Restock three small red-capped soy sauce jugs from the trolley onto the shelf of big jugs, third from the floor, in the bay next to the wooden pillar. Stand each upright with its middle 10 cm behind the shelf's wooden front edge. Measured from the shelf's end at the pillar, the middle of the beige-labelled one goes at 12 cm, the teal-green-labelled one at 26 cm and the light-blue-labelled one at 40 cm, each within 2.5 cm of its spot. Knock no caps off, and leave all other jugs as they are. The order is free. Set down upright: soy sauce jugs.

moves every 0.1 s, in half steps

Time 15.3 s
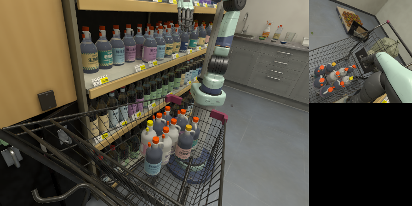C531 R543527488500600500506500400096t515488623i521606624m504606625r487607622l472604602e623492554

Rt500501500i500499500m500499500r500499500l500499500
R499504496t500512501i500488501m500488500r500488500l500491505
R498512492t500512501i500486501l500492504
R493528479500498500500t500514501i500487500m500488500r500489500
R488548468498496501500t500513500i500488500m500488500r500488500l501489503
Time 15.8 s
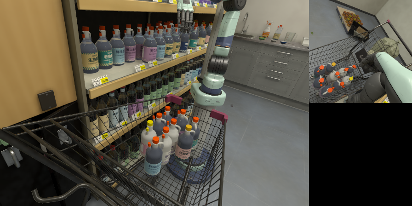C531 R542530486500600500506500400072t515503625i521589625m504592625r488593622l473593608e622492554

R482570451497492499500t500511500i500495500m500488500r500488500l500494502
R478590438497490499500t500505500i500495500m500495500r500496500l500495501
R473604425496490499500t500500499i500499500r500497500l499498499
R472612419496490499500t500510500i500493500m500498500r500498500
R471618417496490499500t500501500i500499500m500499500l499501498
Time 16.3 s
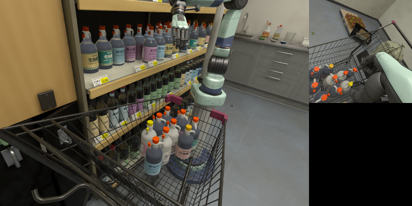C531 R537549473501600498513498401052t515515624i521581625m504583625r488583622l473583610e618490539

R471618417496490499500t501512499i500493499m500495499l500501499
R471618417496490499500t500497500i500501500m500499500
R469620418496490499500
R470620415496488499500
R468620416496488501500t500497500
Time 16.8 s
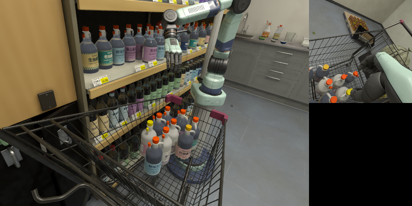C531 R531573455502600495521495402053t515513624i521581625m504582625r488583622l473584609e608493511

R468618416496488501500
R469618418496490499500
R471620417496490499500
R471620417494490500500e433564404
R471620417494490500500e434572408
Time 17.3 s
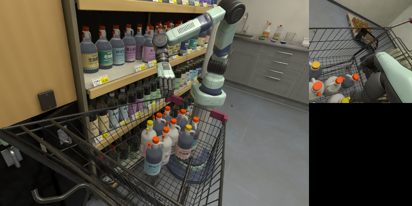C531 R524598438503600493529492404054t515512624i521581625m504582625r488582622l473584609e595503490

R471618417496488499500
R471618417496488499500
R470618415496488499500
R472614421496490499500
R474604426496492499500
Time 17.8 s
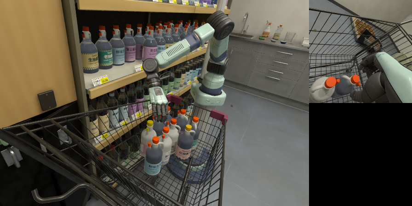C531 R518622421505599491536490407054t515512624i521581625m504582625r488582622l473584609e580520473

R478586440496494499500
R484568451496494501500e468562466
R490546468
hold
hold
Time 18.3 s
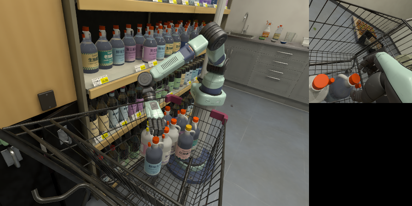C531 R515633413505599489539488409054t515512624i521581625m504582625r488582622l473584609e573532467

R499502498
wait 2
R504504499
R510510497
R518524492
R524536490
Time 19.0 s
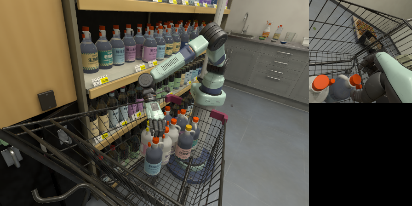C531 R517635412504599489539488409054t515512624i521581625m504582625r488582622l473584609e574532466

R526548489
R523556493
R513562496
R506562498
R502558499e486536483
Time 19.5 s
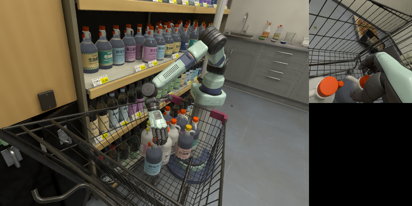C531 R520645411505599489539488409054t515512624i521581625m504582625r488582622l473584609e572537464

R500548500
R500536500
R500522500
hold
hold
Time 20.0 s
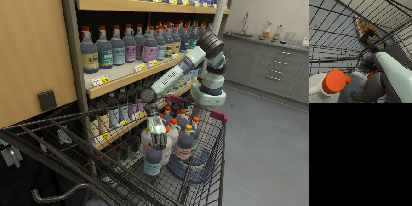C531 R521653411505599489539488409054t515512624i521581625m504582625r488582622l473584609e571541462

hold
hold
Rt500505500i500495500m500495500r500495500l500494500
hold
Rt500505500i500495500m500495500r500495500l500494500
Rt500504500i500495500m500495500r500495500l500494500
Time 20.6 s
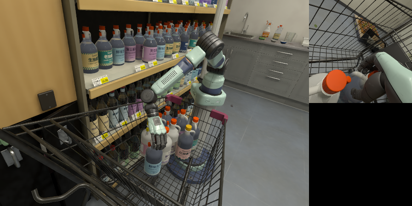C531 R521653411505599489539488409044t515517624i521576625m504576625r488577622l473577609e571541462

Rt500504500i500495500m500495500r500495500l500494500
Rt500504500i500495500m500495500r500495500l500494500
Rt500504500i500495500m500495500r500495500l500495500
Rt500504500i500495500m500495500r500494500l500495500
Rt500504500i500495500m500495500r500499500l500495500
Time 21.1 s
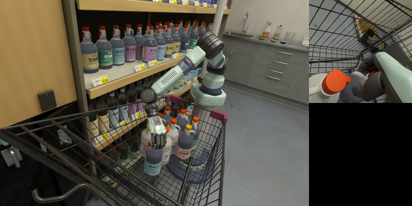C531 R521653410505599489539488409029t515523624i521567625m504568625r487571622l472568609e571541462

Rt500504500i500495500m500495500r500500499l500495500
Rt500504500i500495500m500497500l500495500
Rt500505500i500495500m500500499l500495500
Rt500505500i500494500l500495500
Rt500505500i500494500l500495500
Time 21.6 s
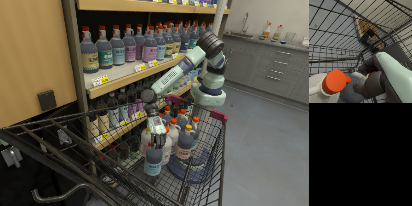C531 R521653410505599489539488409019t516530624i521560626m504567625r487572621l472560609e571541462

Rt499504500i500500499l501495500
Rt499504500i500501499l501495500
Rt500504500l501495500
Rt500505500m500501500
Rt500505500
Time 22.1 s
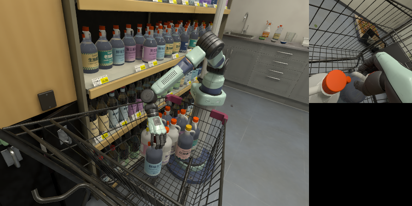C531 R521653411505599489539488409013t515537625i521561625m504568625r487572621l472555610e571541462

Rt500505500
Rt500504500
Rt500504500
Rt500505498i500497499m500499500l500507500
Rt502514494i500492497m500496499r500498500
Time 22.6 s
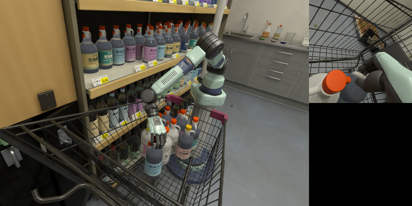C531 R521653411504599489539488409007t515543624i521561625m504568625r487572621l472556610e571541462

Rt503522489i499487495m500494498r500497500
Rt503521489i499487496m500492498r500496499
Ri499487496r501495499
Rm500492497
hold
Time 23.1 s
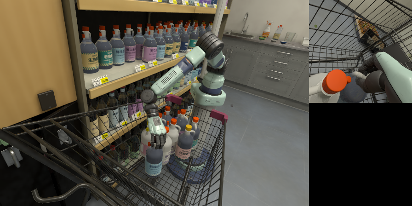C531 R521653410505599489539488409001t515546622i520558625m504567624r488570621l472561610e571542462

hold
hold
hold
hold
hold
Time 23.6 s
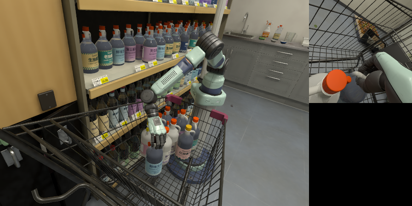C531 R521653411505599489539488409001t516546622i520558625m504566624r488570621l472561610e571542462

hold
hold
hold
Rt502518491i500488495m500493498r500496499
R500498500500500500500
